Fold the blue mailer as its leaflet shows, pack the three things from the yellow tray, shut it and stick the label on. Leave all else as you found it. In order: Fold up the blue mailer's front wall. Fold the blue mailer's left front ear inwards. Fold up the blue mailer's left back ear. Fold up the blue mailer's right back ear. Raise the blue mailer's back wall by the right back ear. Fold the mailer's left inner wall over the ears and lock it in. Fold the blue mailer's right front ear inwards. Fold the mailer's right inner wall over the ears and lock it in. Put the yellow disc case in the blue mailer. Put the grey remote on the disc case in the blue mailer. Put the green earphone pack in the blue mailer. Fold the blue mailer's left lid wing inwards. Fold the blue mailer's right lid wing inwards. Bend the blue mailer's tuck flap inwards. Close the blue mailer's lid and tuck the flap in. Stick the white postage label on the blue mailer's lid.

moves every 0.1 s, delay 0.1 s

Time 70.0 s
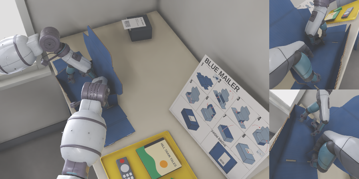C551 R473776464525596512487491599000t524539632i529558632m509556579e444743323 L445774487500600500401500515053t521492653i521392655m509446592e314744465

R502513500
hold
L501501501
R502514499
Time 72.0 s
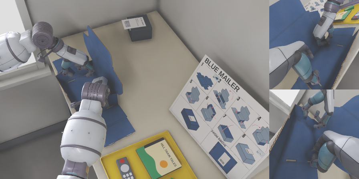C551 R473776464525596512487491599000t524540632i529559632m509556578e444743323 L439764491500600500401500487031t524477636i523405640m509446593e310745464

L487490513500479501500t500499497i501502495
L487492516500479501500
L487497518499480502500t501500499
R502512500 L486500519499480502500t501501500e501506491
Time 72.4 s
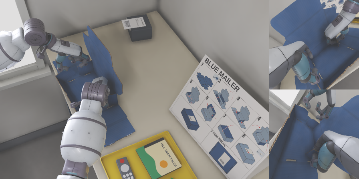C551 R473776464524596512487491599000t524540632i529559632m509556578e444743323 L434760496500600499407500462029t524476633i524408635m509446593e308747461

L486502520499479503500
L486501520499479503500
L486501520499480503500
L486503521499480502500
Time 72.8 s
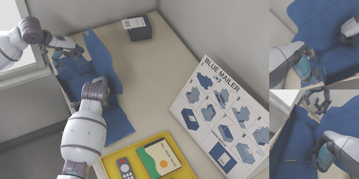C551 R473776464524596512487491599000t524540632i529559632m509556578e444743323 L427759504498600496425496435029t525477634i524408635m509446593e309749458

L485506523499479503500
L484510526498479503500
L482516531498480503500
L480524536497480503500
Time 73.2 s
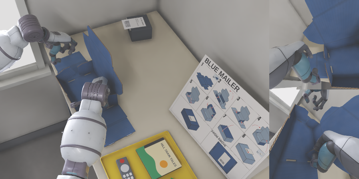C551 R473776464524596512487491599000t524540632i529559632m509556578e444743323 L420762514497600493447492416030t525477634i524408635m509446593e310751456

L478529540497480503500
L479532539497481502500
L482532533498485502500
L487531525499489501500
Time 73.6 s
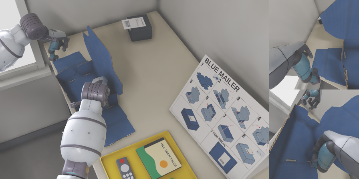C551 R473776464524596512487491599000t524540632i529559632m509556578e444743323 L412772527497599487468487406030t525477634i524408635m509446593e311751455

L494528514500494501500
L498525507500497501500
L501519502
L501512502
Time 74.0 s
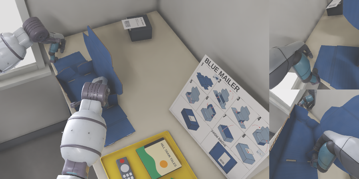C551 R473776464524596512487491599000t524540632i529559632m509556578e444743323 L409782532497599486477486404030t525477634i524408635m509446593e311752453

L501507501
hold
hold
hold
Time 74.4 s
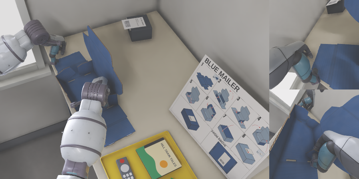C551 R473776464524596512487491599000t524540632i529559632m509556578e444743323 L409784532497599487476486404030t525477634i524408635m509446593e310752453

hold
hold
L501501501
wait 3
L501503501
L501505500
L501506500
L502507501
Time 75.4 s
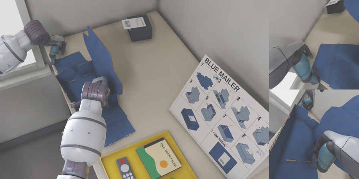C551 R473776464524596512487491599000t524540632i529559632m509556578e444743323 L409784532497599486476486404030t525477634i524408635m509446593e310753453

L502506501
hold
hold
L502504498
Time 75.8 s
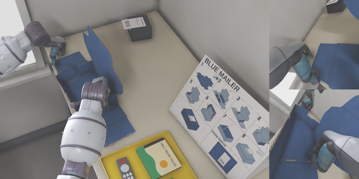C551 R473776464524596512487491599000t524540632i529559632m509556578e444743323 L409785532497599487476487404029t525477634i525408634m509446593e310753452

L503503497i500499501
L504503496
L504503497
L504503496
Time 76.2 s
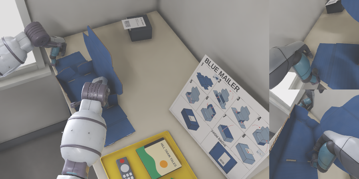C551 R473776464524596512487491599000t524540632i529559632m509556578e444743323 L410785531497599487477487404029t525477634i525408635m509446593e311753452

L504503496
L504503496
L504503497
L504503496i500500501
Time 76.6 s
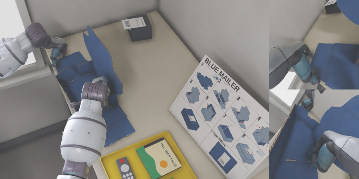C551 R473776464524596512487491599000t524540632i529559632m509556578e444743323 L410785529497599487477487404030t525477634i524407635m509446593e311753451

L505504496
L501502502500500500500
Li500502500
Li500502500
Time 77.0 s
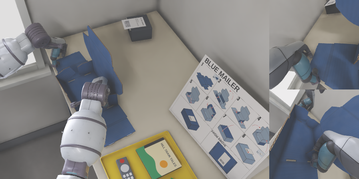C551 R473776464524596512487491599000t524540632i529559632m509556578e444743323 L410785529497599488477487403030t525477634i524406636m509446593e311754451

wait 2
L502502500i500501499
L502502500499501501500
L502501499
L503499499
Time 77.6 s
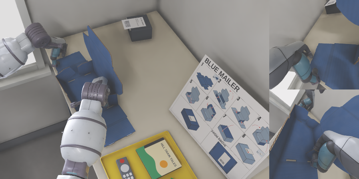C551 R473776464524596512487491599000t524540632i529559632m509556578e444743323 L410785529497599487477486404030t525477634i524407635m509446593e311753451

L503496498499500500500i500502499
L504493497
L505490496i501504499
L506487495
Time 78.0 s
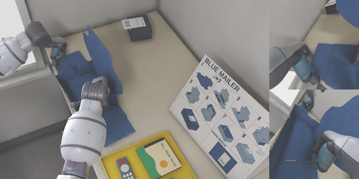C551 R473776464525596512487491599000t524540632i529559632m509556578e444743323 L411782529497599486477486404031t525477634i524404635m509446593e312753452

R502510500 L507485492i501506499
R502508500 L509484490
R502505500499500502500 L510484489i501507499
R502502501498499504500 L510484489499502500500i501508498
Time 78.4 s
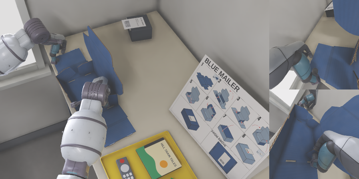C551 R474776464524596511487492599000t524540632i529559633m509556578e445743323 L412775527497599487478486403031t525477634i524404635m509446593e314753452

R503501503496499507500 L508484488499503501500
R503499504495499509500 L508482488499504501500
R502499503495500508500 L508479487500506500500
R502500502496500507500 L508476485500509500500i499497501
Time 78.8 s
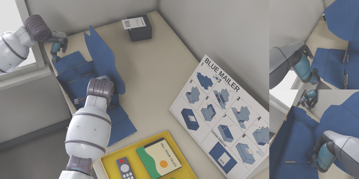C551 R475775465514599505487497599000t524540632i529558633m509556579e448740328 L416767521496599487473486405027t525477634i525412634m509446593e317752453

R501502501 L509475481499511500500
R501502500499500503500 L512475478499512500500i499496501
R500503500499500501500 L514478474499512500500
R499504500500500499500 L515482473500512501500
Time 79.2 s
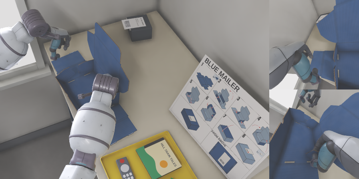C551 R475775465510599503488498599000t523540632i529558633m509556579e448738330 L420756513494599487458486410029t525477634i524408635m509446593e319750455

R498505499502500497500 L515487473500511501500
R497506498503500495500 L514491476499510500500
R496507497504500492500 L511495481499507500500
R496508497505500491500 L507497488499505500500
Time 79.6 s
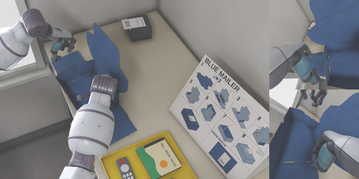C551 R474775465517598507487495599000t523540632i529558633m509556579e447740327 L426751503492599489446486417029t525477634i524408635m509446593e322750455

R496510497505500493500 L503500494
R498511498503500495500
R499511499
R499512499500499499500 L501502501
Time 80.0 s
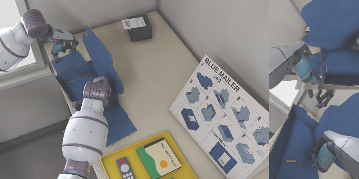C551 R474776464524596512487491599000t523540632i529558633m509556578e445743323 L426751501492599488445486418029t525477634i524408635m509446593e322750455

hold
hold
hold
R500512500
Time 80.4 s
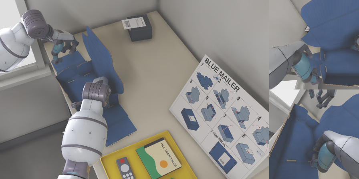C551 R474776464524596512486491599000t523540632i529558632m509557578e445743323 L426751501492599488445485418029t525477634i524408635m509446593e322750455

hold
hold
hold
L501499502
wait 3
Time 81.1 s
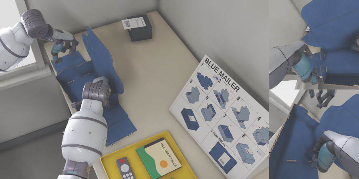C551 R474776464524596512486491599000t523540632i529558632m509557578e445743323 L426751501492599488445485418029t525477634i524408635m509446593e322750455

L498505507500498500500e496499503
L495510514500496500500
L490519525500492500500
L486525534500489500500
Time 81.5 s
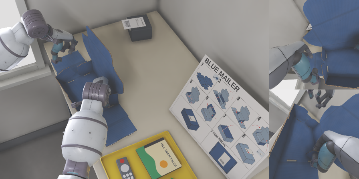C551 R474776464524596512486491599000t523540632i529558632m509557578e445743323 L423756508493599488451486414029t525477634i524408635m509446593e320750456

L483532541500487500500
L481534544500486500500
L481535544500486500500
L482534543501486500500
